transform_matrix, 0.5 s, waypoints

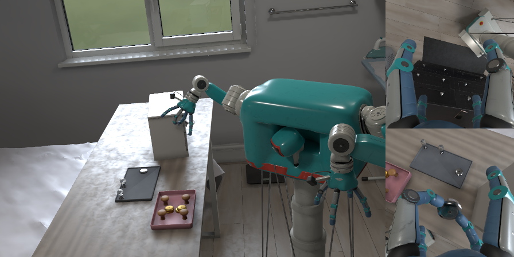R -1 -625 224, 53 -36 -77, -85 -27 -45, 30, tips 0 -21 111, 76 0 121, 0 23 110, -79 0 121. L 372 255 273, -1 2 -100, 0 -100 -2, 126, tips 0 73 123, 73 0 123, 0 -73 123, -73 0 123. Base. Camera 1483 622 1065, -72 -56 -41, -57 81 -11
right matrix: 0.048 -0.849 0.527 -0.001 -0.892 -0.273 -0.359 -0.625 0.449 -0.453 -0.770 0.224; gripper: 0.030; thumb: 0.000 -0.021 0.111; index: 0.076 0.000 0.121; middle: 0.000 0.023 0.110; ring: -0.079 0.000 0.121
left matrix: 1.000 -0.001 -0.006 0.372 -0.001 -1.000 0.021 0.255 -0.006 -0.021 -1.000 0.273; gripper: 0.126; thumb: 0.000 0.073 0.123; index: 0.073 0.000 0.123; middle: 0.000 -0.073 0.123; ring: -0.073 0.000 0.123
base: 0.000 0.000 0.000

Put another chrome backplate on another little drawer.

right matrix: -0.488 -0.501 0.715 -0.123 -0.805 -0.058 -0.591 -0.604 0.338 -0.863 -0.375 0.244; gripper: 0.016; thumb: 0.000 -0.009 0.103; middle: 0.000 0.005 0.098
left matrix: 1.000 -0.001 -0.006 0.372 -0.001 -1.000 0.020 0.255 -0.006 -0.020 -1.000 0.273
